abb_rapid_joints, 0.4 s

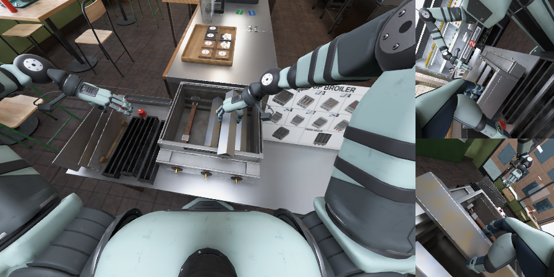R joints 147 -1 -4 110 -45 -24 -60, 449 -80 957, -1 0 -100, 16 99 0, 51, tips 12 5 105, 19 69 106, 4 69 105, -8 37 47. L joints 144 32 -26 83 -68 -61 -81, 456 336 996, 16 -11 -98, 15 98 -9, 81, tips 13 10 103, 18 -89 104, 3 -89 105, -11 -90 102. Torso joints 672. Base. Head 0 60. Camera 122 1 1388, 49 0 -87, 0 -100 0
T_ROB_R: MoveAbsJ [147.2,-1.1,-4.4,110.2,-45.3,-24.4,-59.7], vmax, fine, tool0;
T_ROB_R: g_MoveTo 51.5;
T_ROB_R: Set_thumb [12.3,4.8,104.7];
T_ROB_R: Set_index [19.2,68.9,105.5];
T_ROB_R: Set_middle [4.4,68.9,105.2];
T_ROB_R: Set_ring [-8.3,36.6,46.7];
T_ROB_L: MoveAbsJ [144.2,31.7,-25.6,82.9,-67.8,-61.0,-81.0], vmax, fine, tool0;
T_ROB_L: g_MoveTo 80.6;
T_ROB_L: Set_thumb [12.6,10.3,103.3];
T_ROB_L: Set_index [17.7,-89.0,104.3];
T_ROB_L: Set_middle [3.4,-89.5,105.3];
T_ROB_L: Set_ring [-10.6,-90.1,102.1];
Set_torso [672.3];
Set_base [0.0,0.0,0.0];
Set_head [0.1,60.2];

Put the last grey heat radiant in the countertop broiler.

T_ROB_R: MoveAbsJ [140.0,-7.2,6.0,93.8,-41.4,-25.1,-46.5], vmax, fine, tool0;
T_ROB_R: g_MoveTo 36.6;
T_ROB_R: Set_thumb [14.1,45.8,94.3];
T_ROB_R: Set_index [17.8,47.0,101.4];
T_ROB_R: Set_middle [4.3,48.1,99.1];
T_ROB_L: MoveAbsJ [144.3,31.6,-25.8,83.1,-67.8,-60.9,-81.1], vmax, fine, tool0;
Set_base [-0.1,0.1,0.0];
